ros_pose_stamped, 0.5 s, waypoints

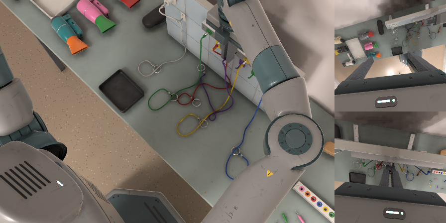R 635 139 272, 1 0 -100, 9 -100 0, 8. L 517 453 556, 0 0 -100, 0 -100 0, 128. Base. Camera 220 -206 1185, 18 33 -93, 77 -63 -7
right_pose: {position: {x: 0.6348, y: 0.1387, z: 0.2723}, orientation: {x: -0.999, y: -0.046, z: -0.007, w: 0.001}}
right_gripper: {position: 0.0083}
left_pose: {position: {x: 0.5174, y: 0.4526, z: 0.5556}, orientation: {x: 1.000, y: 0.000, z: -0.001, w: 0.001}}
left_gripper: {position: 0.1280}
base: {forward: 0.0000, left: 0.0000, turn_left: 0.000}

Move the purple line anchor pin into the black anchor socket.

right_pose: {position: {x: 0.6460, y: 0.1399, z: 0.2723}, orientation: {x: -0.999, y: -0.040, z: -0.008, w: 0.003}}
right_gripper: {position: 0.0000}
left_pose: {position: {x: 0.5172, y: 0.4529, z: 0.5555}, orientation: {x: 1.000, y: 0.000, z: -0.001, w: 0.000}}
base: {forward: 0.0000, left: -0.0002, turn_left: 0.000}
